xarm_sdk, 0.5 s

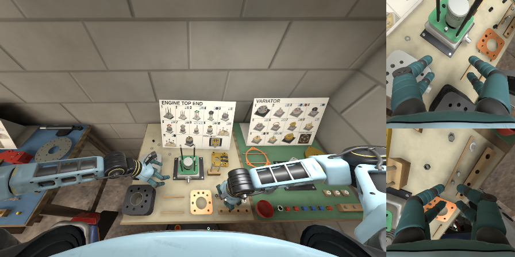R 246 -149 889, 1 -1 -100, -88 -47 0, 21, tips 18 -18 131, 19 19 131, -19 19 131, -19 -18 131. L 336 150 923, 16 -50 -85, -80 -57 18, 65, tips 19 40 131, 19 -41 132, -19 -41 131, -19 42 131. Base. Head 0 52. Camera 128 0 1526, 62 0 -79, 0 -100 0
right.set_servo_cartesian([246.2, -149.2, 888.5, 180.0, -0.6, -62.0])
right.set_gripper_position(159)
right.move_thumb(18.5, -18.3, 131.4)
right.move_index(18.6, 18.8, 131.3)
right.move_middle(-18.6, 18.7, 131.2)
right.move_ring(-18.6, -18.1, 131.4)
left.set_servo_cartesian([336.1, 150.4, 923.1, 168.0, -29.5, -48.6])
left.set_gripper_position(495)
left.move_thumb(18.6, 40.3, 131.4)
left.move_index(18.6, -40.9, 131.5)
left.move_middle(-18.6, -41.1, 131.1)
left.move_ring(-18.6, 41.8, 131.3)
base.move(0.0, 0.0, 0.0)
head.move(-0.1, 51.6)

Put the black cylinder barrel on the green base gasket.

right.set_servo_cartesian([233.7, -139.9, 852.8, 180.1, -0.3, -59.4])
right.move_index(18.6, 18.8, 131.2)
right.move_middle(-18.6, 18.2, 131.1)
right.move_ring(-18.6, -18.2, 131.3)
left.set_servo_cartesian([272.4, 194.4, 927.9, 173.6, -7.9, -15.0])
left.set_gripper_position(421)
left.move_thumb(18.6, 34.5, 130.3)
left.move_index(18.6, -32.2, 130.5)
left.move_middle(-18.6, -32.2, 130.1)
left.move_ring(-18.6, 33.1, 130.3)
base.move(-0.1, 0.0, 0.0)
